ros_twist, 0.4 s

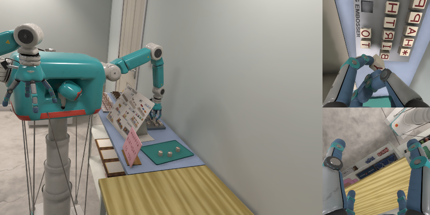R 442 -197 442, 0 0 -100, 0 100 0, 126, tips 0 -73 123, 72 0 123, 0 72 123, -72 0 123. L -10 673 84, 0 1 -100, -62 79 1, 0, tips 0 -24 80, 15 0 124, 0 5 97, -16 0 124. Base. Camera 1288 -327 759, -73 59 -34, 58 80 15

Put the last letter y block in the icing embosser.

right_twist: {linear: {x: 0.000, y: 0.000, z: 0.000}, angular: {x: 0.00, y: 0.00, z: 0.00}}
right_gripper: {position: 0.126}
right_thumb: {thumb_x: 0.000, thumb_y: 0.000, thumb_z: 0.000}
right_index: {index_x: 0.000, index_y: 0.000, index_z: 0.000}
right_middle: {middle_x: 0.000, middle_y: 0.000, middle_z: 0.000}
right_ring: {ring_x: 0.000, ring_y: 0.000, ring_z: 0.000}
left_twist: {linear: {x: -0.200, y: -0.012, z: -0.031}, angular: {x: -0.01, y: 0.01, z: 1.42}}
left_gripper: {position: 0.000}
left_thumb: {thumb_x: 0.000, thumb_y: 0.000, thumb_z: 0.000}
left_index: {index_x: 0.000, index_y: 0.000, index_z: 0.000}
left_middle: {middle_x: 0.000, middle_y: 0.000, middle_z: 0.000}
left_ring: {ring_x: 0.000, ring_y: 0.000, ring_z: 0.000}
cmd_vel: {linear: {x: 0.000, y: 0.000}, angular: {z: 0.000}}
